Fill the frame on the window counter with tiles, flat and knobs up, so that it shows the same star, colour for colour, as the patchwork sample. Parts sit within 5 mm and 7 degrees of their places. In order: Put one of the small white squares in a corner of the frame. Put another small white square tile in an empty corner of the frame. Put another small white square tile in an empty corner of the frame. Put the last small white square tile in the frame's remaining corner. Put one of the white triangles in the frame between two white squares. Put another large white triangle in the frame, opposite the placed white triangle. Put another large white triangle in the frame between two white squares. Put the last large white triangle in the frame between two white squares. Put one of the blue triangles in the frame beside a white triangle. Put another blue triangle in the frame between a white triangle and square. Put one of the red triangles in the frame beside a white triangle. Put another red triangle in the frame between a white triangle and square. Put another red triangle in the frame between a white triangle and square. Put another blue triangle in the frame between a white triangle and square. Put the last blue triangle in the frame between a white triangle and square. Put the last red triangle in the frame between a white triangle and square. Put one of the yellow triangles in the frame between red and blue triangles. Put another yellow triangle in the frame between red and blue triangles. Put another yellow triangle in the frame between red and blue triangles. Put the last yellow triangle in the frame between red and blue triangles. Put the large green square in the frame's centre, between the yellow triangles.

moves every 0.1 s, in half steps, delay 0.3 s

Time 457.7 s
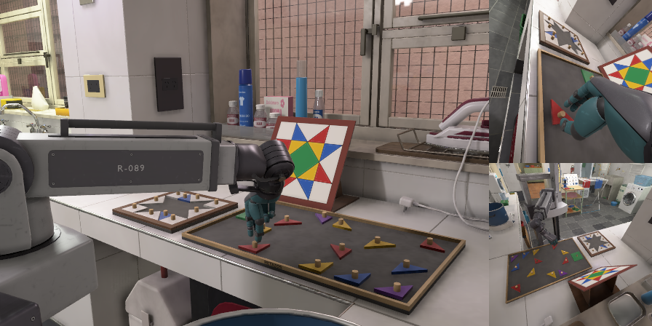C512 R502596495500600501476499597022t515529622i524566623m506566623r492531578l482532570e490543460

hold
hold
hold
hold
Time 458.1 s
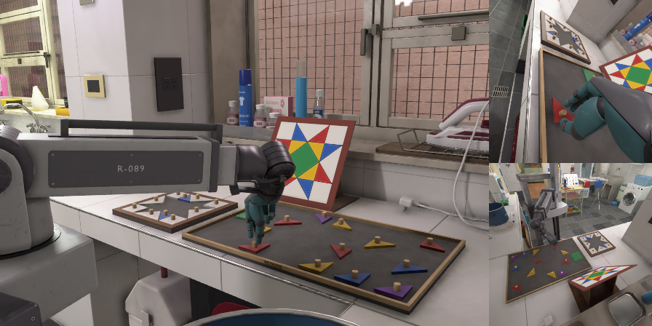C512 R502596495500600500476500597022t515529622i524566623m506566623r492531578l482532570e490543460

R499502502
hold
R501500503
hold
R501502504
R499504510
R499506510
R500514506
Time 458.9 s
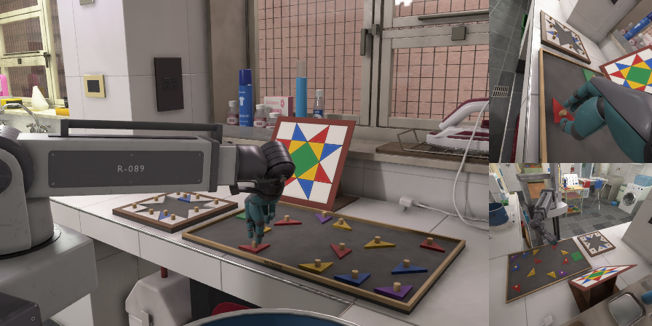C512 R502596496500600500476500597022t515529622i524566623m506566623r492531578l482532570e490543460

R501518503t500503500i500494499m500495499
R500516500t500505500i500493498m500494499
R500512500i500494499m500494500
R501506503t500504500i500498500m500496500
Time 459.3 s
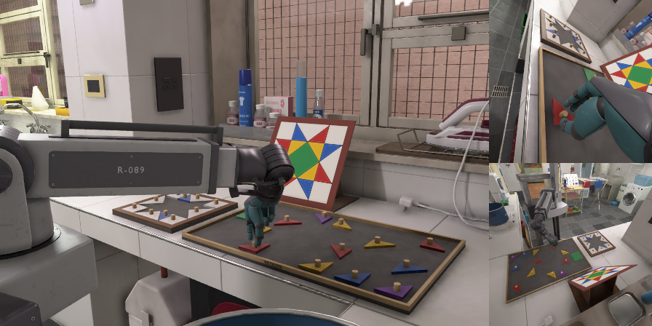C512 R502599497500600500476500597020t515530622i524564623m506565623r492531578l482532570e490545461

Rt500504500i500501500m500496500
Rt500504500i500499500m500495500
Rt500504500i500496499m500495500
Rt500499500i500495499m500499500
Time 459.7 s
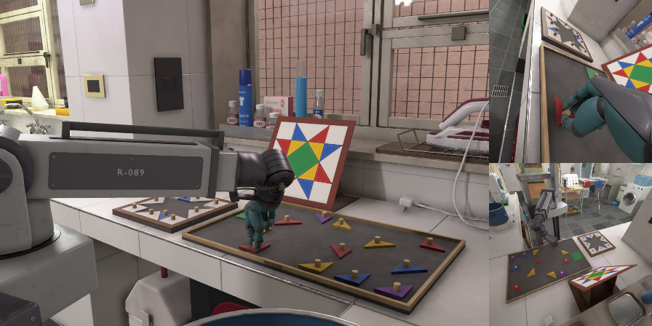C512 R502600497500600500476500597009t515535622i524559622m506558623r492531578l482532570e490547461

Rt500504499i500499500m500499499r500500499
Rt501506498m500499499r500499496l501500498
Rt501508498i499499500m500498499l501499497
Rt501506498i499497499m500497499r500499496l501499496
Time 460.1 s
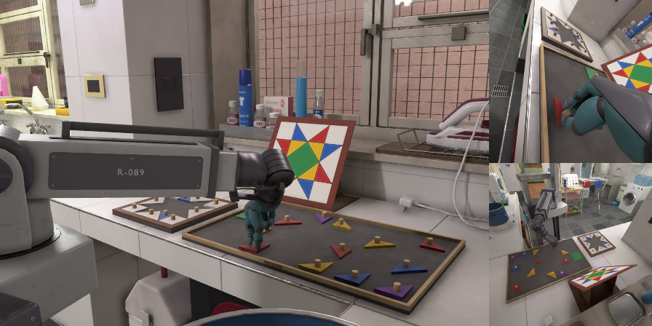C512 R502600497500600500476500597007t515535622i524558622m506556623r492531578l482532570e490547461

Rr500499496l501500497
R499492502r500499496
R499474502
R499462504
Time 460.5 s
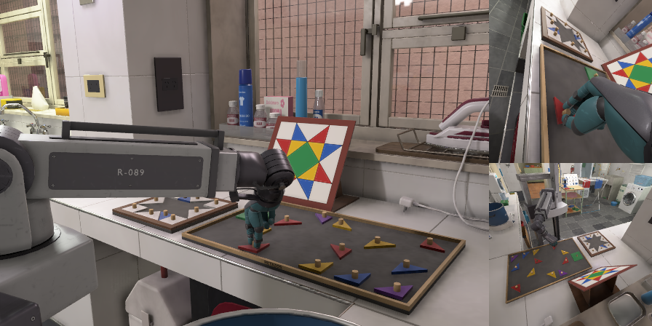C512 R502600497500600500476500597005t515537622i524559622m506555623r492530574l483531566e490547461

R498460506r500500497l501500499
R495466517
R487478534
R479490552
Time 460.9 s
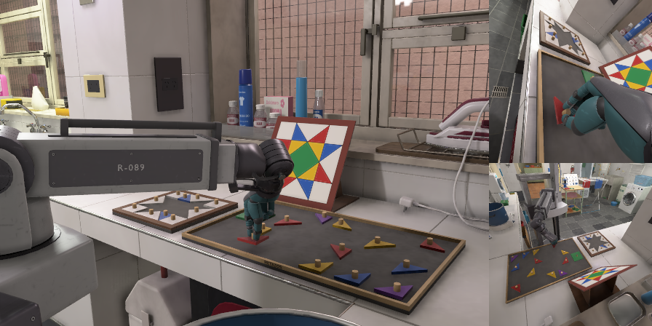C512 R501593497500600500476500597005t515537622i524559622m506555623r492530572l483531564e489541462

R472496569500502500500
R467498580
R462500587500502500500
R461500592
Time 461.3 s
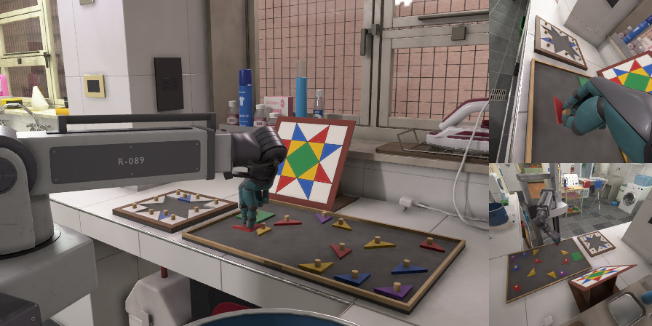C512 R497590508500600500477500597005t515537622i524559622m506555623r492530571l483531563e486538470

R461500592502502501500
R461500592
R461500592502502501500
R461500592
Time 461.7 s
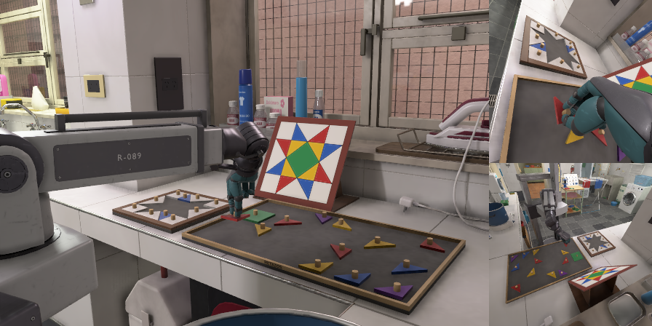C512 R488590528500600499478501598005t515537622i524559622m506555623r492530571l483531563e479538487

R461500592502502501500
R461500592502504501500
R461502591
R461500592503502499500
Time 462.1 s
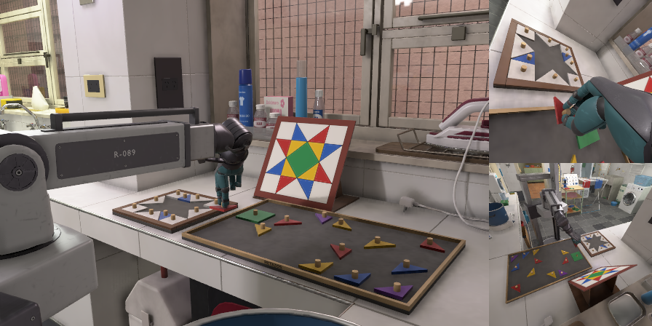C512 R479590548500600499479501598005t515537622i524559622m506555623r492530571l483531563e472538504

R461500592503502499500
R462502587502502501500
R467508580
R472512569502502501500
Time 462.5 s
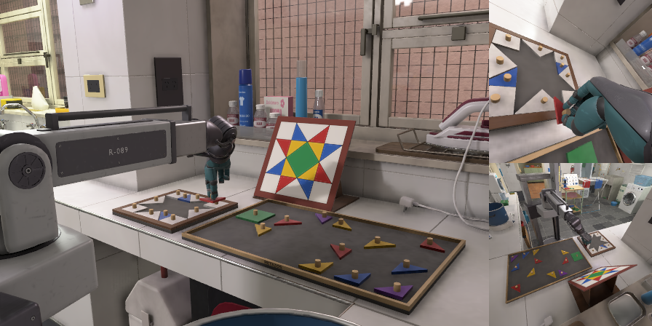C512 R470590568500600499481501598005t515537622i524559622m506555623r492530571l483531563e465538522

R478514556
R483514541
R490510526
R496506513
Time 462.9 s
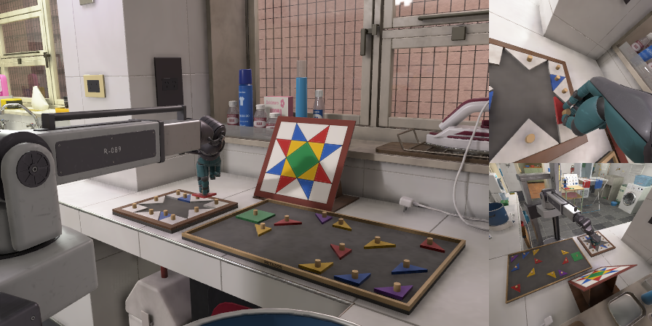C512 R463592584500600499483501598005t515537622i524559622m506555623r492530571l483531563e460540536

R500504506
hold
hold
hold
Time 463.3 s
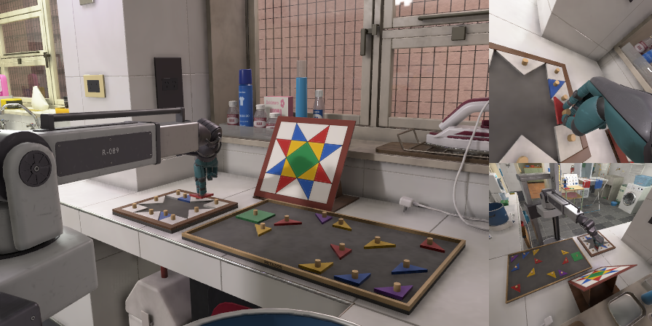C512 R462594588500600500483500598005t515537622i524559622m506555623r492530571l483531563e459541540

hold
hold
R503500499
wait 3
R501508503500498500500
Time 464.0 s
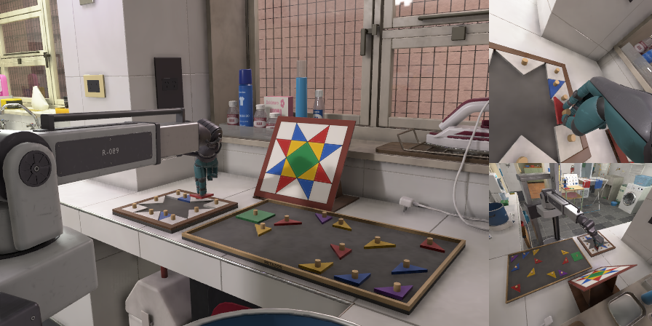C512 R462594587500600500483500598005t515537622i524559622m506555623r492530571l483531563e459542539

R501516504500496500500
R501518504
R501514503
R502514501
R503514499
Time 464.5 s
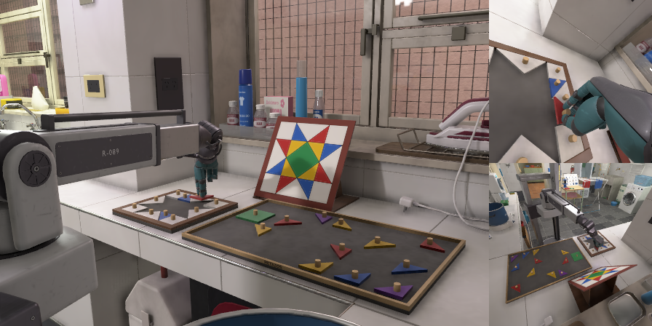C512 R462596588500600500481500598005t515537622i524559622m506555623r492530571l483531563e459544540

R504510499
R506506502
R506504502
Rt500504499m500499500r500500499
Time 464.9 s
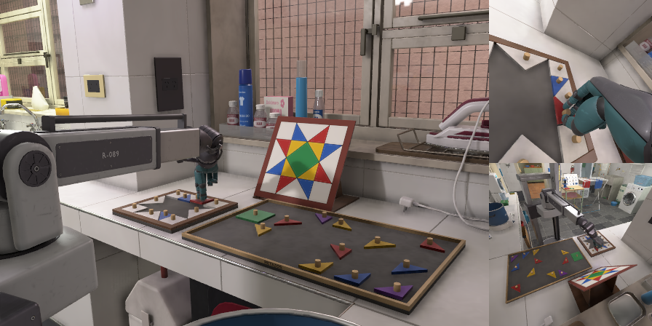C512 R462599588500600500481500598005t515537622i524559622m506555623r492530571l483531563e460546540

Rt500501500i500499500
R502500501t500499500i500501500m500501500r499500500
Ri500501500r499500500
Rt500499500i500501500m500501500r500500499
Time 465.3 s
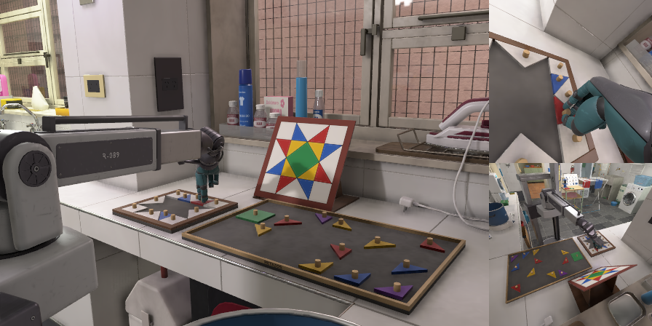C512 R463600588500600500481500598005t515537622i524559622m506555623r492530571l483531563e460547540

Ri500502500m500501500r500500499
Rt500497500i500503500m500503500
Rt500495500i500506500m500507500r500500502l500500502
Rm500508500r500501503
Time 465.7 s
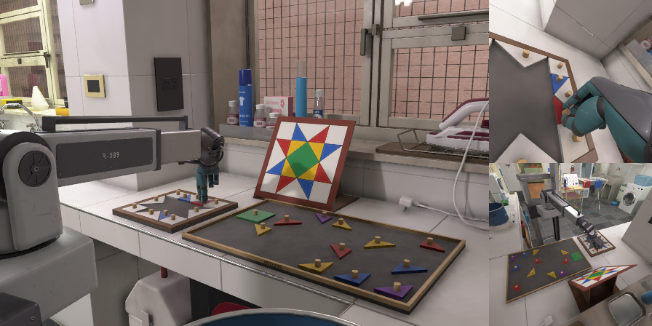C512 R463600588500600500481500598008t515535622i524561622m506556623r492530571l483531563e460547540

Rr500501503l499501504
Rr500501503
Rr499501503
Ri499499501r499501503l500500504
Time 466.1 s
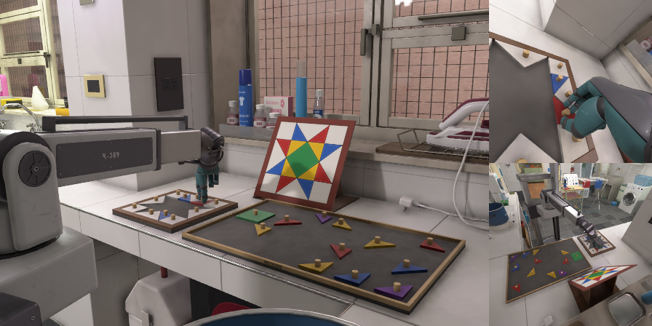C512 R463600588500600500481500598019t515531622i524566623m506564623r492530573l482531565e460547540

Ri499498501
Rr500500501l500500502
Rl501501501
hold
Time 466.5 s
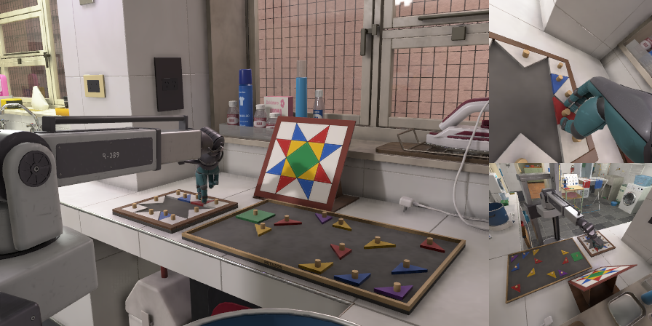C512 R463600588500600500481500598020t515530622i524566623m506565623r491532578l482532570e460547540

R502498501t500499500i500501500
R502486501m500501500l500500501
R503472499
R505468497
R511468493500502500500
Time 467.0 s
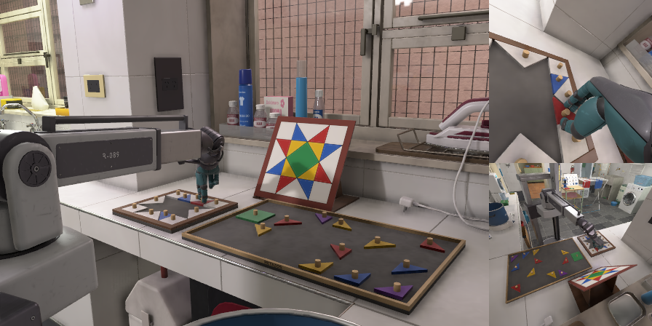C512 R463598588500600500481500598021t515530622i523565623m506566623r491532578l482532570e460546540

R524476484500506500500
R537486474500510500500
R552494462500516500500
R566498451500520500500
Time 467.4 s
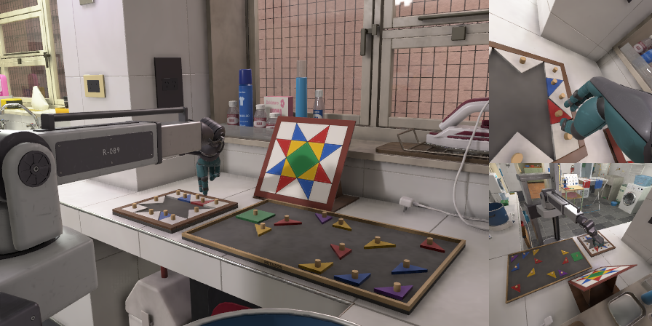C512 R465592586500600500483500599021t515529622i523566623m506566623r491532578l482532570e462540538

R576500446500522500500
R581500442500524500500
R582500440500524500500
R582500440498524499500
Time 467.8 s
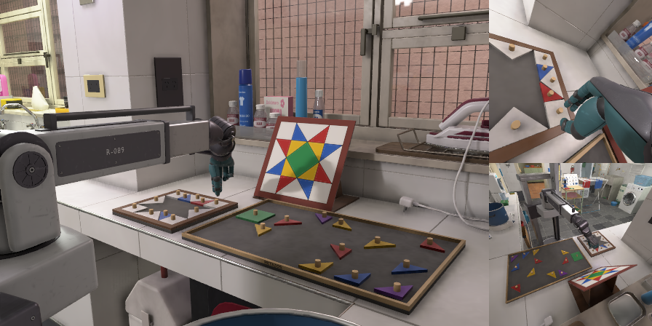C512 R479591576500600500497500600022t515529622i523566623m506566623r491532578l482532570e470539528

R581500442498524499500
R581500442500524500500
R581500442498524499500
R581502442498524499500
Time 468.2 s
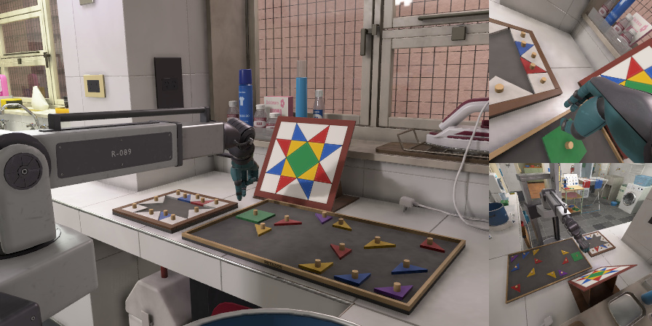C512 R497591563499600500516500599022t515529622i523566623m506566623r491532578l482532570e480539516

R576506446499524497500
R567512452499520497500
R554516460500516500500
R543518469500512500500
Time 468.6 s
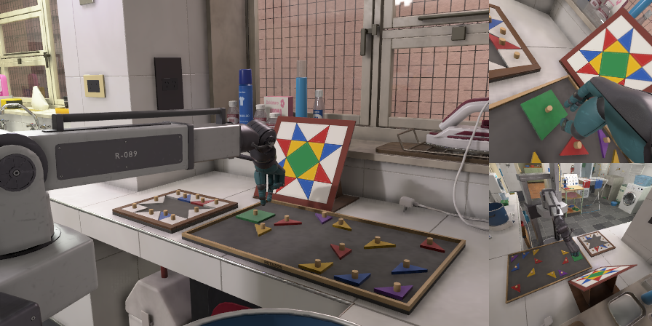C512 R515591550500600500534500594022t515529622i523566623m506566623r491532579l482532570e491540506

R529516480499510497500
R516512488
R508506494498502499500
hold
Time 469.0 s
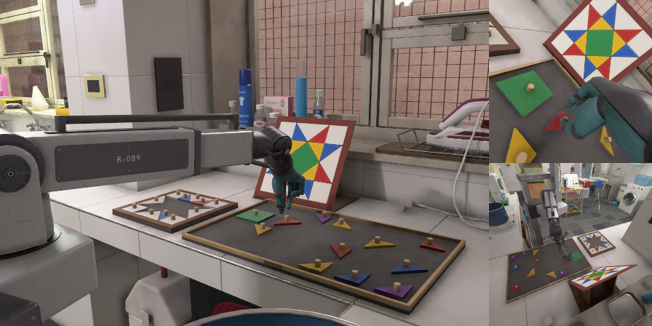C512 R524595542500600500543500590022t515529622i523566623m506566623r491532579l482532570e497543501

hold
hold
hold
hold
R499500502
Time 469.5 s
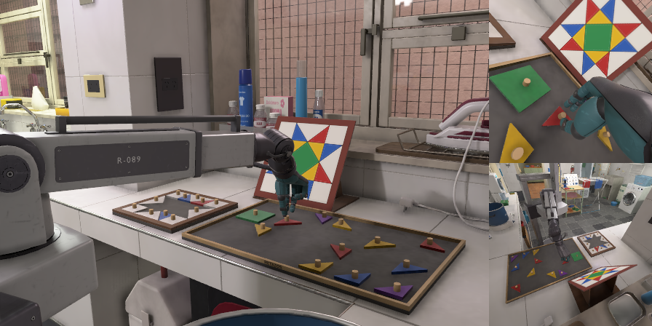C512 R525596542500600499544500590022t515529622i523566623m506566623r491532579l482532570e497543500

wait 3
R502510501
R501520498t500503500i500496500m500498500
R501522498t500506500i500493499m500495500
R501518498i500493499m500495500
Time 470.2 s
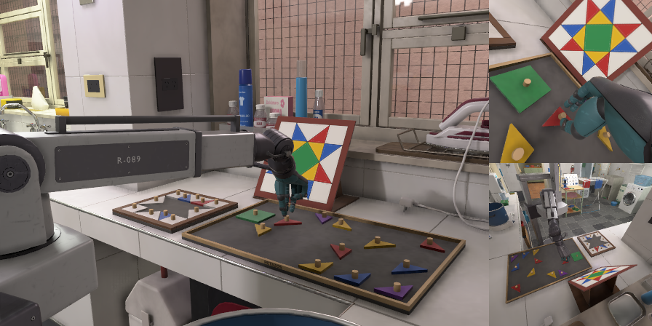C512 R525596542500600499544500590022t515529622i523566623m506566623r491532578l482532570e497544500

Rt500505500i500495499m500495500
Rt500504500i500496499m500495500
R501500503i500498500m500495500
Rt500500499i500501500m500495500
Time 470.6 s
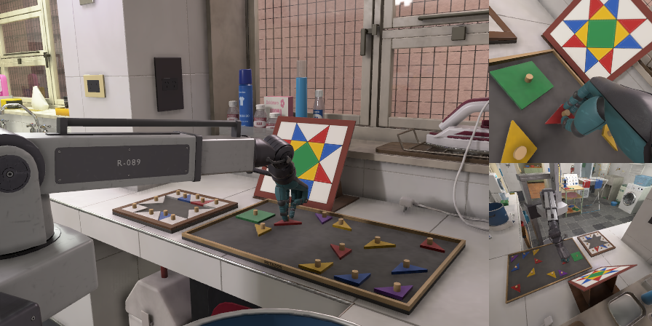C512 R525600541500600499544500590010t515535622i523559622m506561623r491532578l482532570e497547500

Rt501504498i500499500m500499499
Rt501507498m500499499r500499496l501500498
Rl501499497
Rm500498499r500499496l501499496
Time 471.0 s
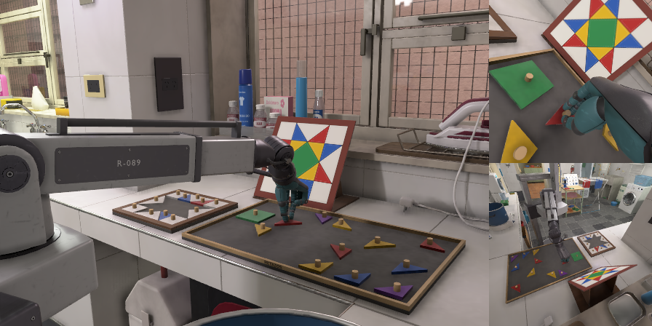C512 R525600541500600499544500590007t515535622i524558622m506557624r491532578l482532570e497547500

Ri499498500m500497499r500499496l501500497
Rt500504498i499497499r500499496l501500497
R500498500
R500484500r500500497
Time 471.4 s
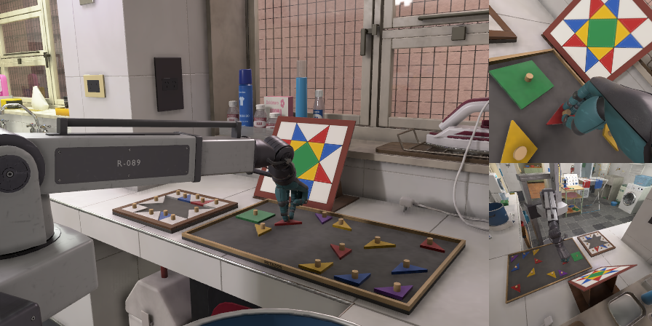C512 R525600541500600499544500590006t515537622i524558622m506558623r491530574l482531566e497547500

R500468500
R497460503
R490460505
R472470510
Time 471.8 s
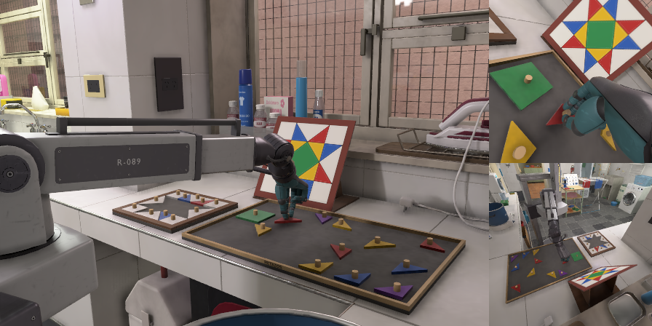C512 R525596541500600500544500590006t515537622i524558622m506557623r492530572l482531564e497544500

R453484515502502501500
R435492521
R416498526
R404502531
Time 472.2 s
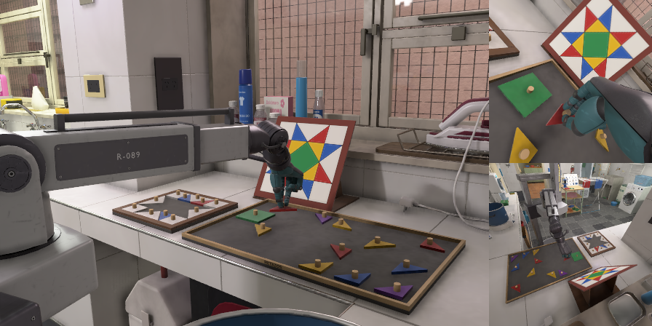C512 R519590543500600500545500589006t515537622i524558622m506557623r492530571l482531564e491538501

R399502533
R397500533499502502500
R396500532
R397500533500502500500
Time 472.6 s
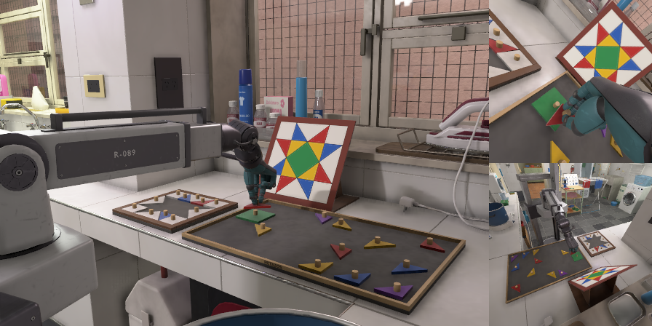C512 R498590550500600500545500589006t515537622i524558622m506557623r492530571l482531564e473538505

R397500533
R398500531
R397500533499500502500
R397500533499502502500
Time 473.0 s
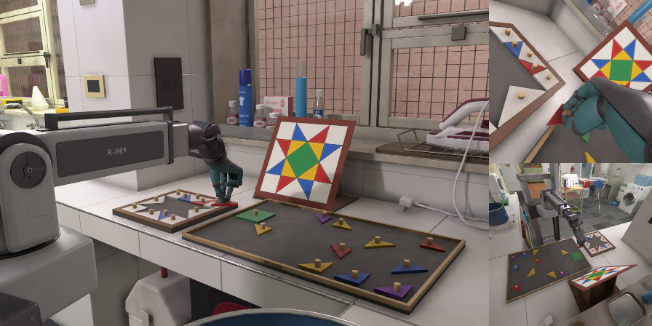C512 R475589557501600500547500588006t515537622i524558622m506557623r492530571l482531564e452538510

R397500533
R398502531
R400502532501500503500
R407504530501502503500
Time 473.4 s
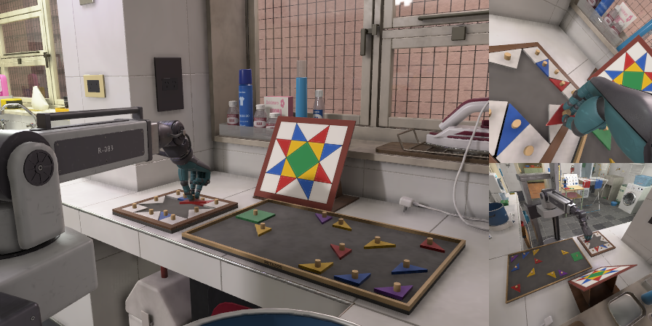C512 R452589564501600500548500588006t515537622i524558622m506557623r492530571l482531564e433538515

R416508526
R430512522
R447514517
R465514512
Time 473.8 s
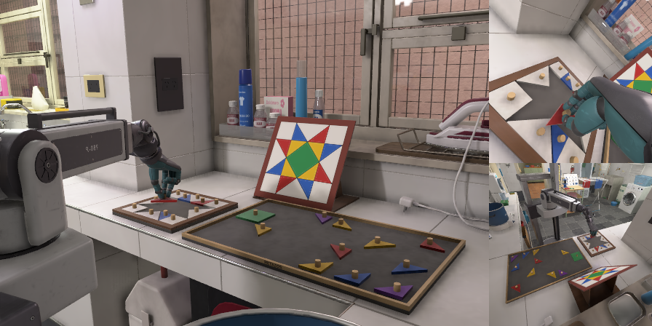C512 R430590570501600500549500587006t515537622i524558622m506557623r492530571l482531564e416539520

R481510507
R492504504
hold
hold
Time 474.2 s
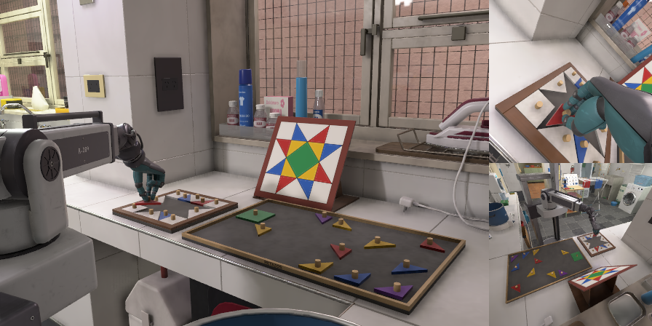C512 R421593573500600500549500587006t515537622i524558622m506557623r492530571l482531564e408541522

hold
hold
hold
R504500499
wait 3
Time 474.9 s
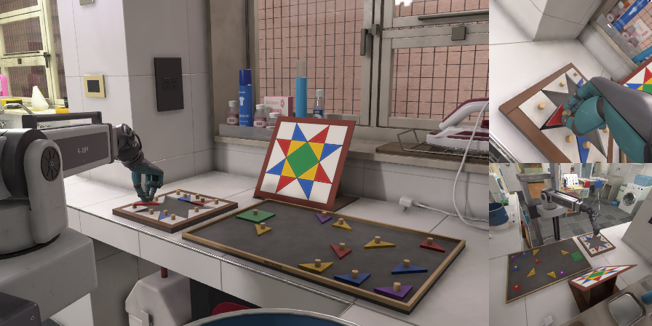C512 R421593573500600500549500587006t515537622i524558622m506557623r492530571l482531564e408541522

R504508499500502500500
R507518498500504500500
R504518499
R502516501
R502514501
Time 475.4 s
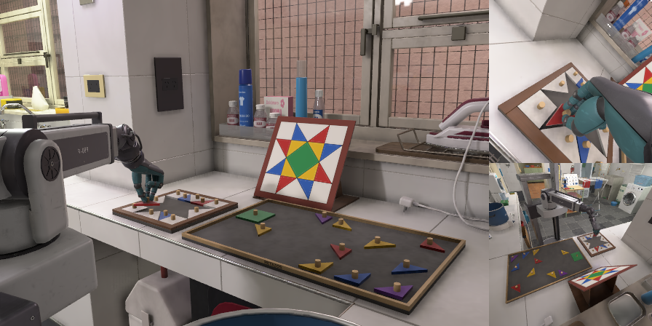C512 R421595573500600500550500587006t515537622i524558622m506557623r492530571l482531564e408543522

R502512501
R501510498
R499506497
R497504497
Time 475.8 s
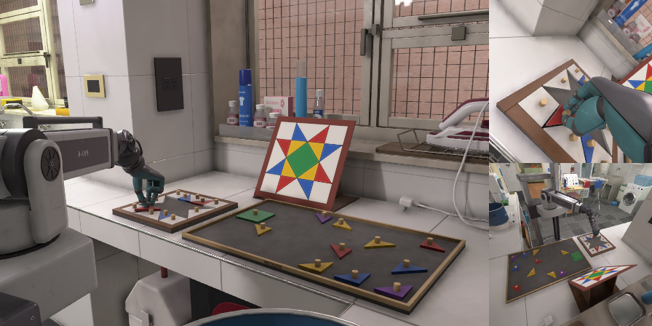C512 R421598573500600500550500587006t515537622i524558622m506557623r492530571l482531564e408545522

Rt501503500i500498500
Rt500501500i500499500m500499500r500500499
Rt500500499i500501500m500501500r500500501
R502500501t500500499i500501500r499500500
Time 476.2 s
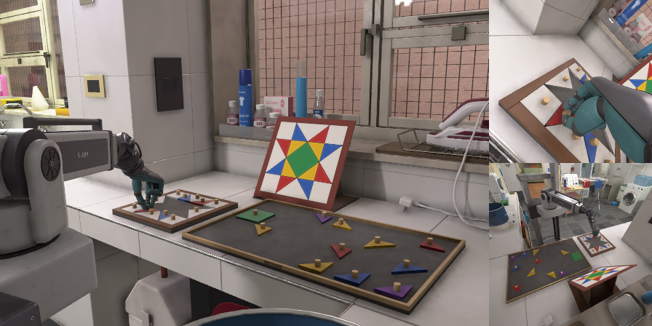C512 R421600572500600500550500587006t515537622i524558622m506557623r492530571l482531564e408546522

Rt500499500i500501500m500501500r500500499
Ri500502500m500502500r500500499
Rt500497500i500504500m500504500
Rt500495500i500505500m500505500r500500501l500500501
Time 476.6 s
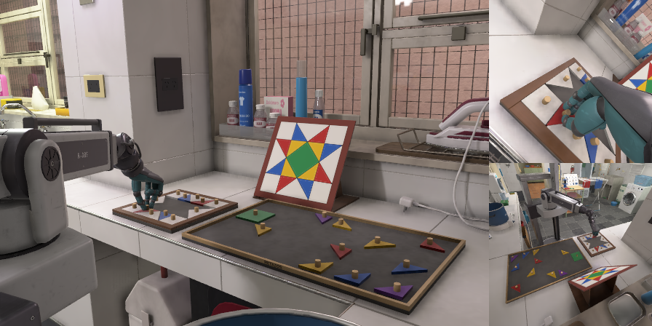C512 R421600572500600500550500587008t515536622i524559622m506558623r491530572l483531564e408546522

Ri500505500m500505500r500501503l500500502
Rl500500504
Rr500501503l500500504
Rr500501503l500501504
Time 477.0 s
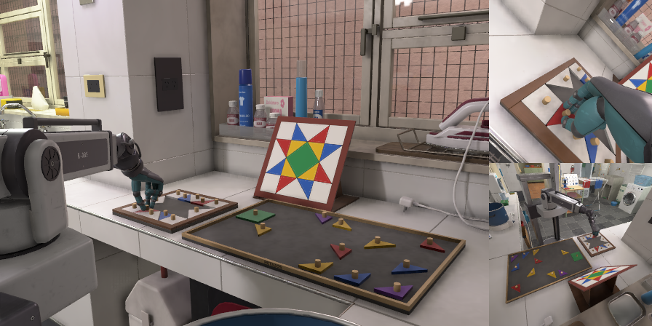C512 R420600572500600500550500587016t515532622i524563623m506563623r492530573l482531564e408546522

Ri500499500
Rl500501502
Rl500501502
hold
hold
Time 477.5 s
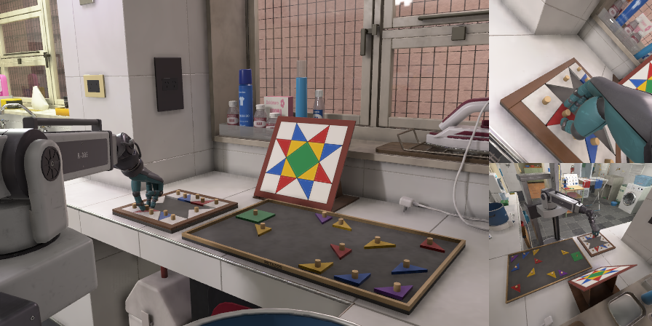C512 R421600572500600500550500587020t514530622i524565623m506565623r492532578l482532570e408546522

R502486501t501499500i500501501m500501500
R502472501
R506468500
R515468498
R532476493500502500500
R550486488
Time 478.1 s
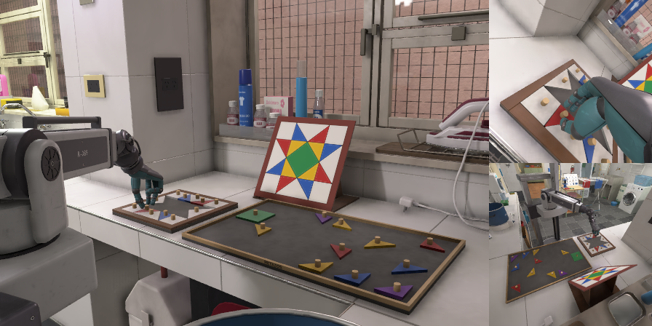C512 R421596572500600500550500587022t515529622i524566623m506566623r492532578l482532570e408542522

R571494480500504500500
R587498475
R598500470500504500500
R603502465
